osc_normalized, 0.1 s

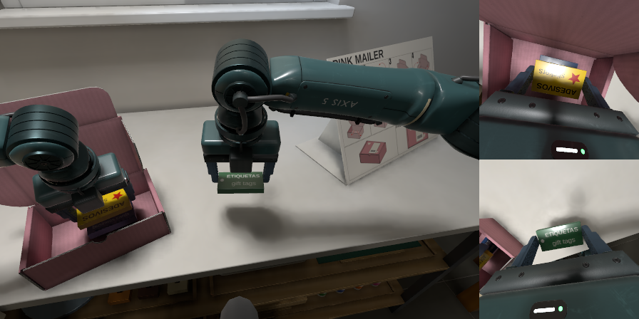R 422 -2 123, 25 0 -97, 0 -100 0, 84. L 398 262 69, 29 17 -94, 51 -86 0, 89. Base. Head 0 40. Camera 114 0 420, 77 0 -64, 0 -100 0

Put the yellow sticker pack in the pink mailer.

[0.003, 0.041, -0.001, 0.000, 0.000, 0.000, -0.42, 0.009, 0.008, -0.063, 0.000, 0.000, 0.000, -0.51, 0.000, 0.000, 0.000, 0.000, 0.000]
